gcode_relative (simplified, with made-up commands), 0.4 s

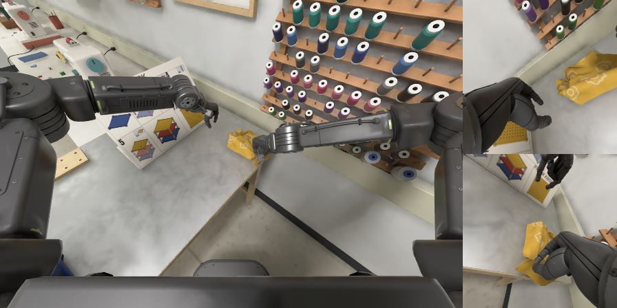R 506 -101 70, 0 0 -100, 90 43 0, 0, tips 12 34 103, 14 45 104, 6 38 53, -8 36 47, -18 35 43. L 613 73 138, -1 0 -100, -87 50 1, 14, tips 13 -21 105, 13 -58 106, 5 -36 62, -8 -34 56, -18 -33 50. Base. Head 0 52. Camera 130 -1 563, 61 0 -79, 0 -100 0

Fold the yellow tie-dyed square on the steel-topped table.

T1 G91 G1 X-1.7 Y-1.3 Z0.2 A0.0 B0.0 C1.6 S0.0
T2 G91 G1 X5.0 Y-9.1 Z-7.0 A0.0 B0.0 C0.0 S13.8
